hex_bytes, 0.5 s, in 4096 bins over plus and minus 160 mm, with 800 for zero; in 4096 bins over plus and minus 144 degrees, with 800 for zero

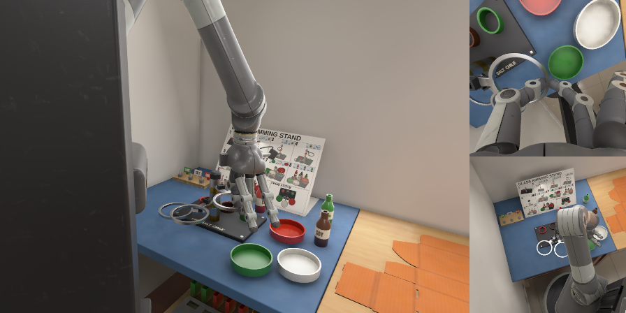R 34 351 709, 0 100 0, 44 -1 -90, 0, tips 0 -13 176, 30 120 161, 0 11 178, -30 121 160. Base. Camera 499, 1 29 96, 100 -5 0

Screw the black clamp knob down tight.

8758008067FF7FF7D6FFF80081C7ED8007928518007DF7DE800766865800800800
